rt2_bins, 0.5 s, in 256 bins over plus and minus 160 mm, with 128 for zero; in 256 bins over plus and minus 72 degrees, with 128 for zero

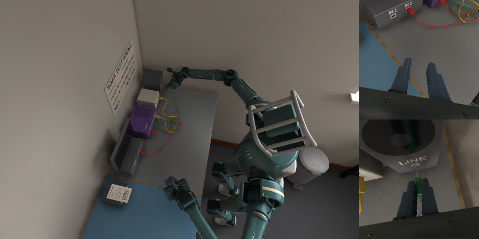R 645 -513 52, 57 0 -82, 0 -100 0, 9. L 457 204 191, 48 -55 -68, -76 -65 0, 26. Base. Camera 374 539 1271, 9 -54 -84, -98 -21 4

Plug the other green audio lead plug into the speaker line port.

0 138 128 128 128 128 128 255 128 128 128 128 128 128 195 128 128 128
